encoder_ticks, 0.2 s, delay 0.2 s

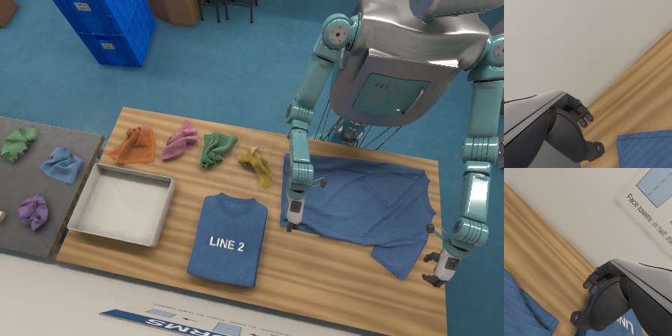R joints 35 13 -10 81 12 -74 8, 590 -256 962, 0 0 -100, 100 0 0, 45, tips 15 17 124, 22 77 125, 4 77 125. L joints 57 13 -32 46 23 -57 16, 674 229 962, 0 0 -100, -100 -1 0, 40, tips 15 -19 124, 22 -74 125, 4 -74 125. Torso joints 421. Base. Camera 816 -358 1982, -36 -8 -93, -20 98 -1
2442,2194,1931,2975,2186,1203,2143,45,15,17,124,22,77,125,4,77,125,2699,2193,1682,2576,2314,1396,2228,40,15,-19,124,22,-74,125,4,-74,125,421,0,0,2048

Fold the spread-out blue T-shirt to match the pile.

2441,2194,1932,2980,2186,1202,2144,45,15,17,124,22,77,125,4,77,125,2697,2195,1680,2583,2316,1394,2232,40,15,-19,124,21,-73,125,4,-73,125,416,0,0,2048
